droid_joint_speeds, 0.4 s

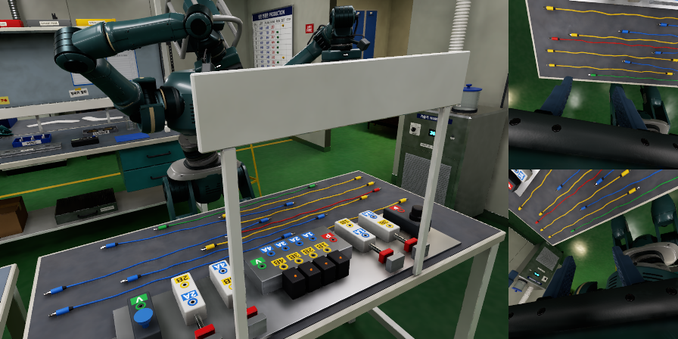R joints 132 33 -102 99 -32 80 -97, 356 -38 397, -20 42 -89, -38 -87 -32, 55. L joints -14 125 38 105 127 -98 25, 366 327 381, 2 1 -100, -16 -99 -1, 60. Torso joints 380. Base. Camera 1161 -384 530, -83 42 -36, 46 89 -4

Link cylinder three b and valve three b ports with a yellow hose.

[-0.53, 0.35, -0.04, 0.37, 0.34, -1.08, 0.39, 0.73, 0.16, -0.41, -0.16, 0.32, -0.35, -0.10, -0.33, 0.73, 0.000, 0.000, 0.000, 0.000]
